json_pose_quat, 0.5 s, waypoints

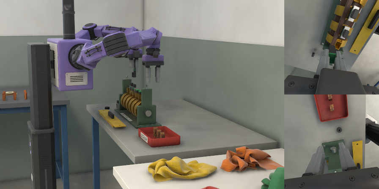R 388 -303 1081, 0 0 -100, -100 7 0, 34. L 455 139 1080, 1 0 -100, -100 -9 -1, 15. Base. Camera -384 -2103 1356, 36 92 -17, 93 -37 0
{"right": {"position": [0.388, -0.303, 1.081], "rotation": [0.000, 0.683, -0.731, 0.000], "gripper": 0.034}, "left": {"position": [0.455, 0.139, 1.080], "rotation": [0.001, -0.739, 0.674, -0.005], "gripper": 0.015}, "base": [0.000, 0.000, 0.000]}

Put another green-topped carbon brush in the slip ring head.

{"right": {"rotation": [0.000, 0.683, -0.731, 0.001], "gripper": 0.035}, "left": {"position": [0.429, 0.151, 1.025], "rotation": [-0.001, -0.683, 0.730, 0.000], "gripper": 0.012}}
